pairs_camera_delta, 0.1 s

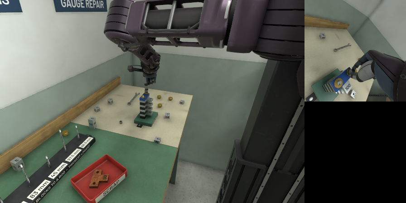R -28 -57 828, -2 88 47, -3 -47 88, 2, tips 11 30 105, 13 50 106, 6 38 53, -9 36 47, -18 35 42. Base. Camera 1344, 2 -88 -47

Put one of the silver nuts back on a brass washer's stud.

position x=-1 y=+0 z=+0 rotation rx=+0.0 ry=-0.2 rz=-0.1 grip=+1 thumb thumb_x=+0 thumb_y=-2 thumb_z=+0 index index_x=+0 index_y=+2 index_z=+0 middle middle_x=+0 middle_y=-1 middle_z=+1 ring ring_x=+0 ring_y=-1 ring_z=+1 little little_x=+0 little_y=+0 little_z=+0 | base forward=+0 left=+0 turn_left=+0.0
